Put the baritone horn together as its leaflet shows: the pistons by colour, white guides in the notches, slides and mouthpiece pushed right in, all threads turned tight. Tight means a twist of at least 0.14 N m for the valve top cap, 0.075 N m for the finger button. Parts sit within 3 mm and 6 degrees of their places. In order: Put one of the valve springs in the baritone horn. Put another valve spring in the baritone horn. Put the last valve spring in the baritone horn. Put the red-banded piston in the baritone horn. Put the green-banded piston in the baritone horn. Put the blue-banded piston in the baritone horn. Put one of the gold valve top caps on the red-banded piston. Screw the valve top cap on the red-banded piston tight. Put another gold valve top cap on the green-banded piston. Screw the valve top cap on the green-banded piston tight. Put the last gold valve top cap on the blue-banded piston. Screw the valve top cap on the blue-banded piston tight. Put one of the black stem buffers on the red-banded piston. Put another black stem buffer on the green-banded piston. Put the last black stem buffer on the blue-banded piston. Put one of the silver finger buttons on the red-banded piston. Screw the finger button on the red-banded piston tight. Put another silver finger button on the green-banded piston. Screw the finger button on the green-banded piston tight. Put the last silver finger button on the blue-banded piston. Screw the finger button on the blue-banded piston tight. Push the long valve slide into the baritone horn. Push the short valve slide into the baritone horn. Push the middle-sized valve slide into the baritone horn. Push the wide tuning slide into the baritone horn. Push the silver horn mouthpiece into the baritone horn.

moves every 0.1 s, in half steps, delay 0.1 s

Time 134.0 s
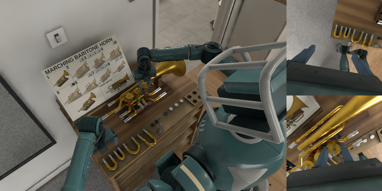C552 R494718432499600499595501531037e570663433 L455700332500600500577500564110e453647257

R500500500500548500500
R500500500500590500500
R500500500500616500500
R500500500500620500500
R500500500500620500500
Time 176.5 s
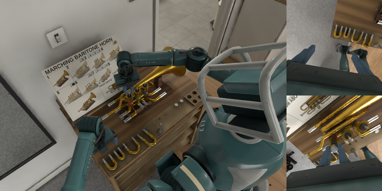C552 R474709415500600499594501535022e550656416 L455700332500600500577500564110e453647257

R500502500501620499500
R500502500501622499500
R500502500501620499500
R501502501501620499500
R501502501500620500500e499492501
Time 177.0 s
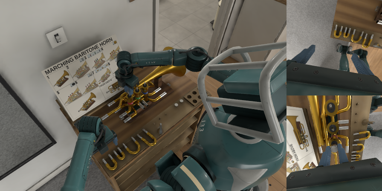C552 R474709415500600499575499434022e549655416 L455700332500600500577500564110e453647257

R500500500500622500500
R500500500501620499500
R500500500501620499500
R500500500501620499500
R500500500501620499500
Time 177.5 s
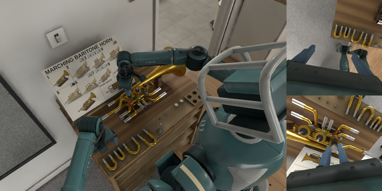C552 R475709415500600498467499406022e549654416 L455700332500600500577500564110e453647257

R500500500501620499500
R500500500503620500500
R500500500503620500500
R500500500501622499500
R500500500501620499500
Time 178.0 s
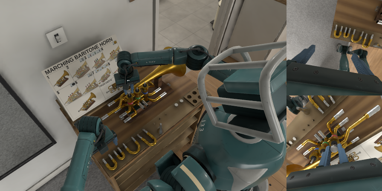C552 R474709415499600499401499485022e550653416 L455700332500600500577500564110e453647257

R500500500501622499500
R500500500501620499500
R500500500500620500500
R500500500500612500500
R500500500500574500500
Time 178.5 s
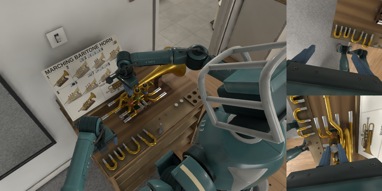C552 R474709415500600499440501580022e549653415 L455700332500600500577500564110e453647257

hold
hold
R500500500500500500500
R500500500500500500510
R500500500500500500505
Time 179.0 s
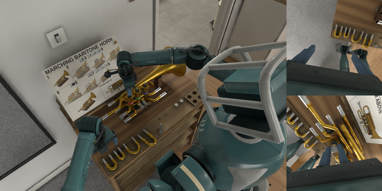C552 R474709415500600499468501595022e549652415 L455700332500600500577500564110e453647257

R500500500500492500500
R500500500500454500500
R500500500500410500500
R500500500499386501500
R500500500499380501500
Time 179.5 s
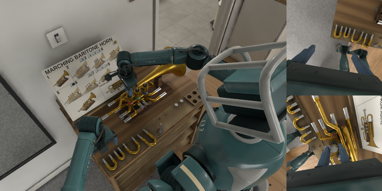C552 R474709415500600499449501586027e549653415 L455700332500600500577500564110e453647257

R501500501500380500500
R500502500500380500500
R499500499500380500500
R500500500499382501500
R500500500497382500500
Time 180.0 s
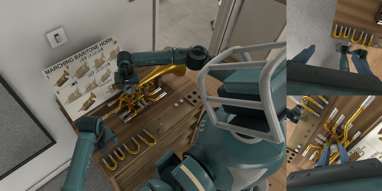C552 R474709415500600499401500486027e550653416 L455700332500600500577500564110e453647257

R500500500500380500500
R499500499500378500500
R500500500500380500500
R500502500497380500500
R500500500499380501500
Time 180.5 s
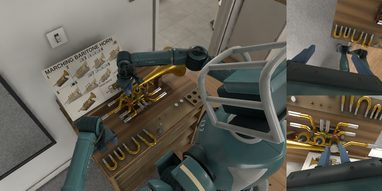C552 R474709415500600499464499407027e549654416 L455700332500600500577500564110e453647257

R500500500499382501500
R500500500500380500500
R500500500500378500500
R500500500499382501500
R501500501499382501500
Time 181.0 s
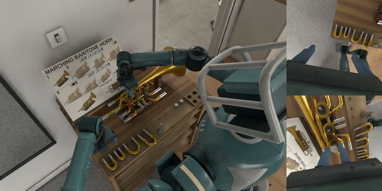C552 R474709415500600499566499425027e549655416 L455700332500600500577500564110e453647257

R500500500500382500500
R500500500500380500500
R500500500499390499491
R500500500499428499500
hold
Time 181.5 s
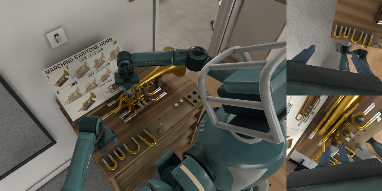C552 R475709415500600499598500519022e550655416 L455700332500600500577500564110e453647257

hold
R500500500500508500495
R500500500500548500500
R500500500500592500500
R500500500500616500500
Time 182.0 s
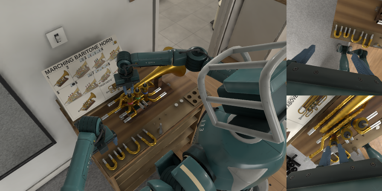C552 R475709415500600499598500519022e549655416 L455700332500600500577500564110e453647257

R500500500501620501500
R500500500503618500500
R499500501501620499500
R499500501500620500500
R500500500503622500500
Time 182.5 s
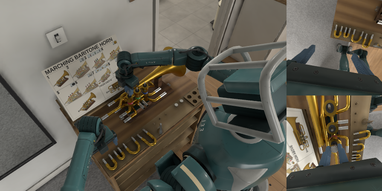C552 R475709415500600498566499425022e549655416 L455700332500600500577500564110e453647257

R500500500503620500500
R500500500501620499500
R499500501501620499500
R499500501503618500500
R500498500503620500500
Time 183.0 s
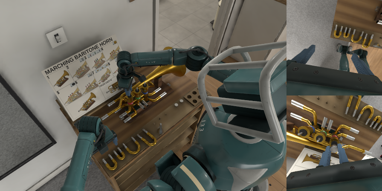C552 R475709415500600498465498406022e549655416 L455700332500600500577500564110e453647257

R501498501503622500500
R501500501501622499500
R501500501501620499500
R501500501501618499500
R501500501501620499500
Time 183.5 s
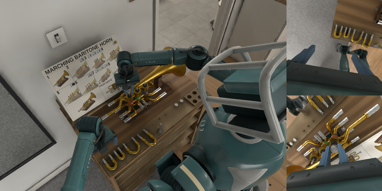C552 R474709415499600498401499487022e550654416 L455700332500600500577500564110e453647257

R501500501501620499500
R501500501501620499500
R501500501501620499500
R500500500501612499500
R500500500501572499500
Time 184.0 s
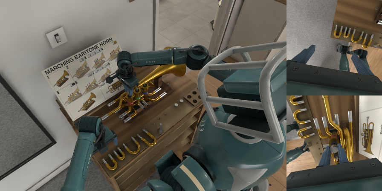C552 R474709415499600499442501581022e550653416 L455700332500600500577500564110e453647257

R500500500500530500500
hold
hold
R500500500500500500510
R500500500500500500505
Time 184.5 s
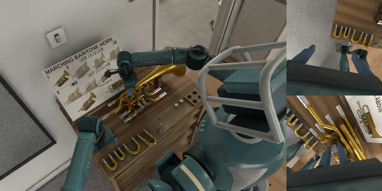C552 R474709415500600499470501595022e550653416 L455700332500600500577500564110e453647257

hold
hold
R500500500500492500500
R500500500500452500500
R500500500500408500500
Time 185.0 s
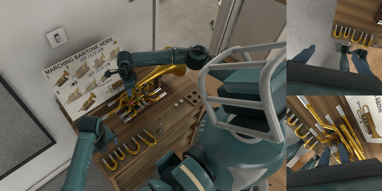C552 R474709415500600499468501595027e550653416 L455700332500600500577500564110e453647257

R500500500500386500500
R500500500500382500500
R500500500497380500500
R500500500497380500500
R500500500499380501500
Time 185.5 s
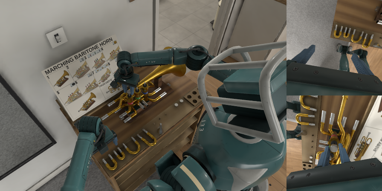C552 R475709415500600499405500530027e550654416 L455700332500600500577500564110e453647257

R500500500500380500500
R500500500500382500500
R500500497499380501500
R500500500499380501500
R500500500499380501500
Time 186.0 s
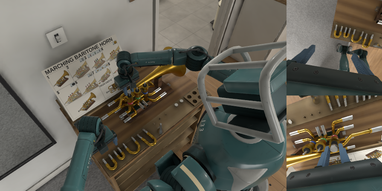C552 R474709415500600499421499439027e549654416 L455700332500600500577500564110e453647257

R500500500500380500500
R500500500500380500500
R500500500499380501500
R500500500499380501500
R500500500499378501500
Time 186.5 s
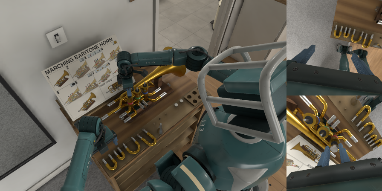C552 R475709415500600499526499403027e550655416 L455700332500600500577500564110e453647257

R500500500500380500500
R500500500500380500500
R500500500500380500500
R500500500497382500500
R500500500497390500491
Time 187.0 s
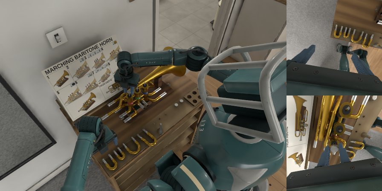C552 R475709415500600499598500478027e550655416 L455700332500600500577500564110e453647257

R499500499500428500500
R499500499500470500500
hold
R500500500500508500500
R500500500500548500495
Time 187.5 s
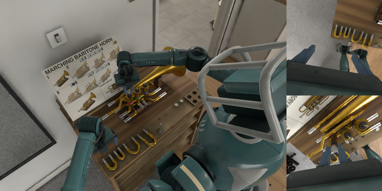C552 R474709415500600498595501531022e549656416 L455700332500600500577500564110e453647257

R500500500500592500500
R500500500501616499500
R500500500503618500500
R500500500501618501500
R499500501501620501500
